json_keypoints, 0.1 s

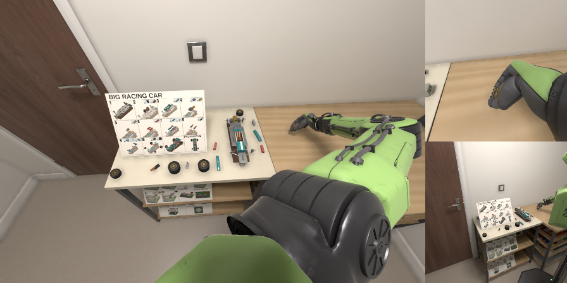R 303 -744 49, 45 21 -87, 42 -91 0, 20, tips 16 23 124, 14 71 125, 6 45 63, -10 43 56. Base. Head -38 52. Camera 109 -47 664, 49 -38 -79, -61 -79 0
{"arm": {"points": [248.3, -768.4, 153.3, 294.4, -725.6, 49.2, 311.0, -762.0, 49.3], "thumb": [15.7, 23.1, 124.3], "index": [14.3, 70.6, 125.0], "middle": [6.3, 45.5, 62.8], "ring": [-9.8, 43.2, 55.9]}, "base": [0.0, 0.0, 0.000], "head": [-0.662, 0.909]}

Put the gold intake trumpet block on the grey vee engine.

{"arm": {"points": [255.1, -765.5, 155.0, 304.1, -729.1, 50.9, 314.6, -751.6, 50.9], "thumb": [16.1, 32.9, 122.3], "index": [15.4, 61.5, 123.2], "middle": [6.3, 45.5, 62.7], "ring": [-9.8, 43.3, 56.0]}}
